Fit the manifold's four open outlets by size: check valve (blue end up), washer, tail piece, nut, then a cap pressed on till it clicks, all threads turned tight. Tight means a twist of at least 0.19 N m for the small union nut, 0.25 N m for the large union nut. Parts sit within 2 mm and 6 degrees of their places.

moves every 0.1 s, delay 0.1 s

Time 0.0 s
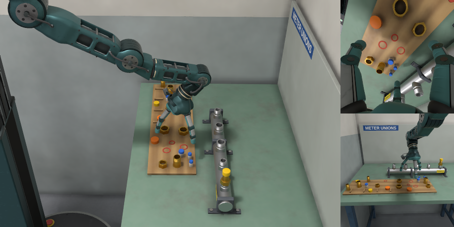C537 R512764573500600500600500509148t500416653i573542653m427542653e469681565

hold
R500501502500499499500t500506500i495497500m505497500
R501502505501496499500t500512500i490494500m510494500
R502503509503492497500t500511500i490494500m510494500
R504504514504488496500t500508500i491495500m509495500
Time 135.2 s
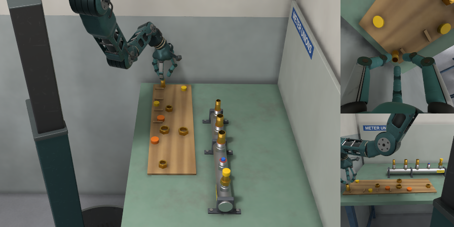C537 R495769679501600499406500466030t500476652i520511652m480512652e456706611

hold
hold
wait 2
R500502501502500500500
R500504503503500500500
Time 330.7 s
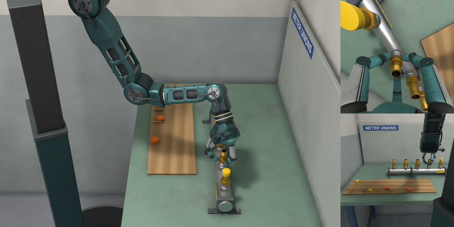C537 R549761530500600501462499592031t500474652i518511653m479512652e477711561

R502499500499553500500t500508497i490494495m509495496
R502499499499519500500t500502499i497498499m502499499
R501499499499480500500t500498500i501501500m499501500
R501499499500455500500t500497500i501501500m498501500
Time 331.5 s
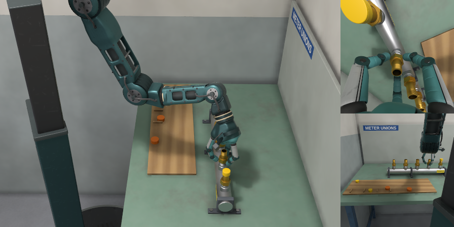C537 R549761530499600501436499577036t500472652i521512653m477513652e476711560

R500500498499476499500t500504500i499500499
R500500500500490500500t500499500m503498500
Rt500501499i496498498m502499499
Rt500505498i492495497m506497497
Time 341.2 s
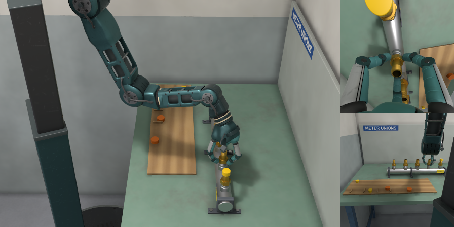C537 R549762530499600500421499561031t500474652i519511652m479512652e473712560

R500500500500541500500t500508497i489493495m511494495
R501500500500556500500t500505498i492495496m508495496
R501499500499559500500t500503499i493496497m507496497
R501499500499559500500t500504498i492495496m508495496
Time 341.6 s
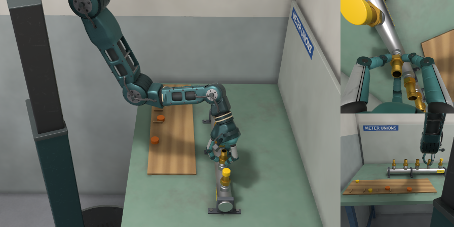C537 R549762530500600501443499582026t500477651i518510651m482511651e477711560

R500499500499552500500t500503499i493496497m507496497
R500499499500518501500t500501499i498499499m502499499
R500499500500480501500t500499500i501500500m499500500
R500499500500455500500m499501500
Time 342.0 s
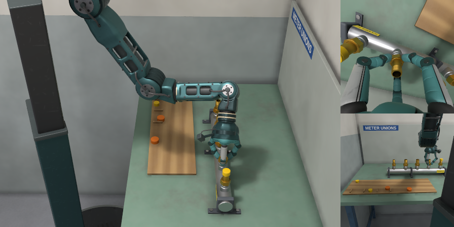C537 R549762530501600500515500599026t500477651i518510651m482511651e487705560

R499500500500445500500t500498500i501501500m498501500
R499500499500442500500t500498500i502501500m498501500
R499500499500444499500t500499501i499500500m500500501
R500500499500459499500t500504500i494496498m506497499
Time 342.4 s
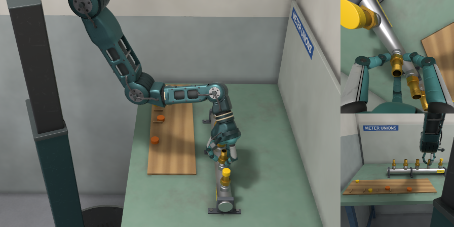C537 R549762530499600500453499588032t500475651i520512652m480512651e476711560

R500500499500480499500t500507498i489493495m510494496
R500501500500513500500t500508497i488493495m511494495
R500501500500541501500t500504498i491495496m508495496
R500500500500555501500t500502499i494496497m506497497
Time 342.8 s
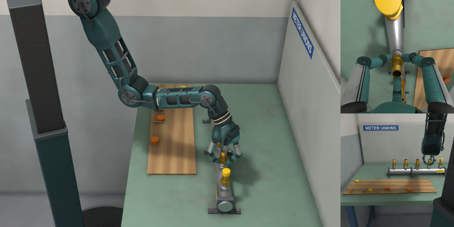C537 R549762530500600500423500563026t500477651i518510651m482511651e473712560

R500500500500559500500t500503499i493496497m507496497
R500500500499559500500t500505498i492495496m508495496
R500500500499552500500t500504499i493496497m507496497
R500499500499518500500t500501500i498499499m502499499
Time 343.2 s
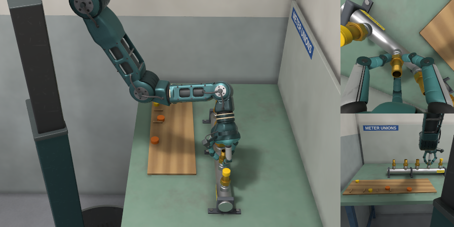C537 R549762530500600501492499600026t500477651i518510651m482511651e483707561

R500499500500480501500t500499500i501500500m499500500
R500500500501455500500t500498500i501501500m499501500
R499500500501445500500t500498500i502501500m498501500
R499500499500442499500t500497500i502501500m498501500
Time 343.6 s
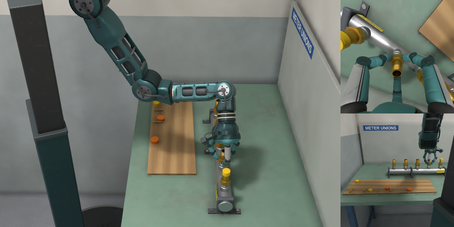C537 R549762530499600501482499598029t500476651i519511652m481511651e482708561

R500500499500444499500t500497501i499500501m498501501
R501500499500459499500t500498501i497498501
R501500500499476499500t500498501
R500500500500489499500i496497500
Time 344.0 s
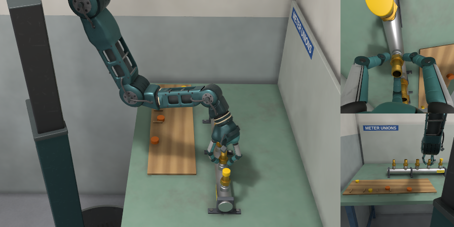C537 R549762530500600500420499561034t500472652i520511652m478513652e473712559

Rt500503499i496498498m504498498
R500500500500500500500t500507497i491495495m509495496
Rt500510496i488493493m512493494
Rt500507498m510494496
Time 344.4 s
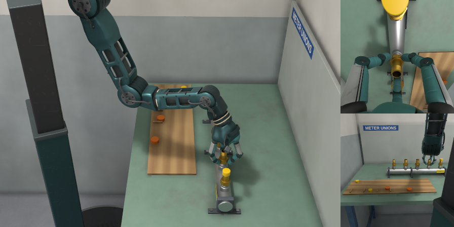C537 R549762529500600500415500553029t500475651i518510652m481511651e472713559

R501499500500504500500
R501499501500523500500
R501500501500544501500
R501500501500556500500t500503499i490495495m508496497
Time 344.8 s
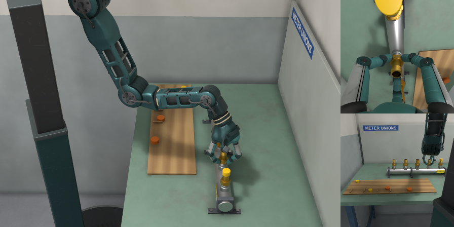C537 R549762530500600500422500563025t500477651i517510652m482511651e473712560

R501500500500559500500t500504498i489494494m509495496
R501499500499560500500
R501499500499553501500t500503499i492495496m507496497
R501499499499519501500t500501500i497498499m502499499
